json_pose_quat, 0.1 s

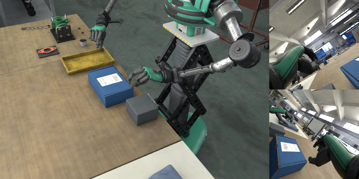R 475 -121 189, 38 52 -77, 46 61 64, 25, tips 15 19 124, 15 75 125, 6 44 74, -10 40 66, -21 39 60. L 456 221 171, 88 -11 -46, -45 6 -89, 18, tips 15 -30 124, 24 -63 125, 7 -64 125, -10 -40 66, -21 -39 60. Base. Camera 884 1063 893, -36 -69 -63, -89 46 0
{"right": {"position": [0.475, -0.121, 0.189], "rotation": [0.106, 0.296, 0.892, 0.324], "gripper": 0.025, "thumb": [0.015, 0.019, 0.124], "index": [0.015, 0.075, 0.125], "middle": [0.006, 0.044, 0.074], "ring": [-0.010, 0.040, 0.066], "little": [-0.021, 0.039, 0.060]}, "left": {"position": [0.456, 0.221, 0.171], "rotation": [0.347, -0.563, 0.642, -0.388], "gripper": 0.018, "thumb": [0.015, -0.030, 0.124], "index": [0.024, -0.063, 0.125], "middle": [0.007, -0.064, 0.125], "ring": [-0.010, -0.040, 0.066], "little": [-0.021, -0.039, 0.060]}, "base": [0.000, 0.000, 0.000]}

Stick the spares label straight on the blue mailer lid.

{"done": true}
